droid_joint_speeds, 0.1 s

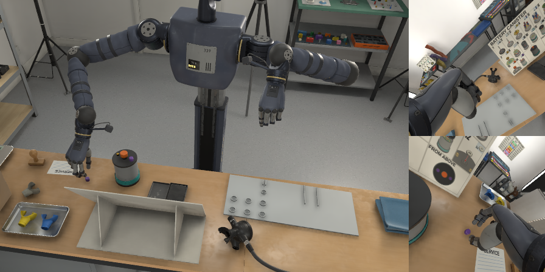R joints 47 66 -69 102 42 -48 49, 545 -345 56, 0 0 -100, 100 0 0, 28, tips 15 25 124, 24 66 125, 6 69 125, -10 40 65, -21 39 59. L joints 94 76 -64 129 80 -90 51, 441 299 373, 0 0 -100, -100 0 0, 0, tips 21 -44 80, 17 -48 124, 6 -43 74, -10 -40 66, -22 -38 60. Torso joints 831. Base. Camera 1375 335 1112, -73 -18 -66, -26 96 3

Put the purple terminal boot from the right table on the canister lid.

[0.00, 0.00, 0.00, 0.00, 0.00, 0.00, 0.00, 0.74, 0.000, 0.000, 0.000, 0.000, 0.000, 0.000, 0.010, 0.010, 0.002, 0.000, 0.000, 0.000, -0.001, 0.000, 0.009, 0.00, 0.00, 0.00, 0.00, 0.00, 0.00, 0.00, 1.00, 0.000, 0.000, 0.000, 0.000, 0.000, 0.000, 0.000, 0.000, 0.000, 0.000, 0.000, 0.000, 0.000, 0.000, 0.000, 0.000, 0.000, 0.000, 0.00]
